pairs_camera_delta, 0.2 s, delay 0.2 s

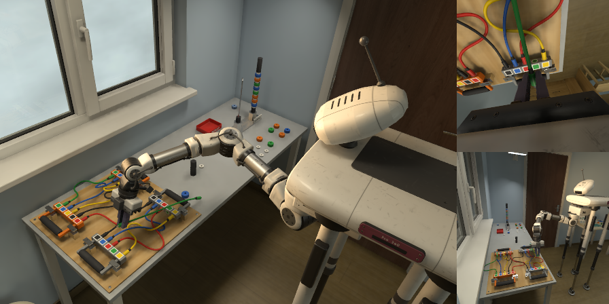R -385 259 1280, -26 90 35, 79 41 -46, 12. Base. Camera 1155, 7 -80 -60

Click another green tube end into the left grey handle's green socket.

position x=-4 y=+57 z=+37 rotation rx=+14.7 ry=+7.5 rz=-8.2 grip=-12 | base forward=+0 left=+0 turn_left=+0.0
